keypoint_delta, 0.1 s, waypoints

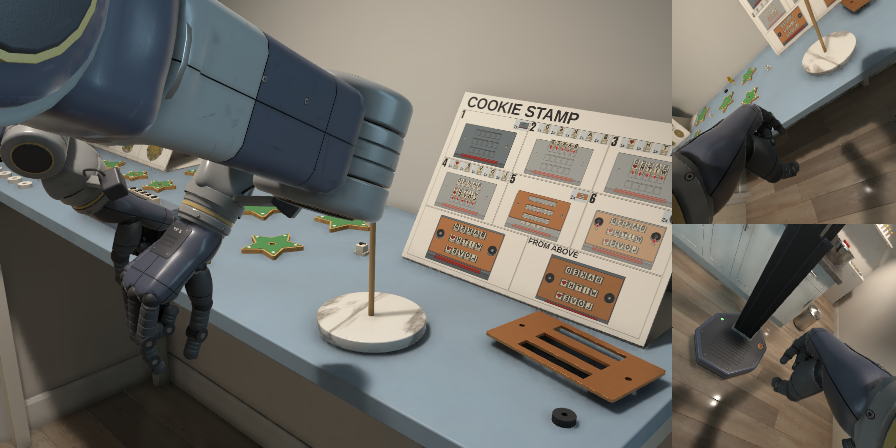R -168 385 658, -2 100 -1, -69 -2 -72, 13, tips 15 27 124, 15 67 125, 6 43 74, -10 40 66, -22 39 60. L -235 386 842, 1 100 1, -68 2 -74, 32, tips 14 -15 125, 15 -80 125, 6 -44 74, -10 -40 66, -22 -39 60. Base. Camera 473, 0 34 94, 100 0 0

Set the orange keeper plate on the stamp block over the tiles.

R500500500497500497503500503t500500500i499499500m500500500r500500500l500500500 L501500500493500497499501504t500500500i500501501m500501500r500500500l500500500 B500409501
